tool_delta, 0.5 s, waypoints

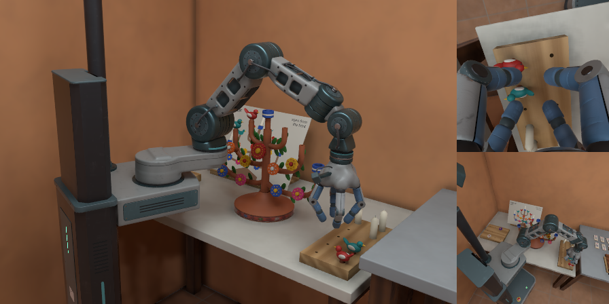R 300 563 1224, -1 100 1, 8 -1 100, 44, tips 0 -32 158, 32 0 157, 0 32 158, -32 0 157. Base. Camera 712, 1 30 95, 100 -2 0

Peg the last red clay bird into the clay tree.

R472472545501499500501t500500500i500500500m500500500r500500500 B500500501
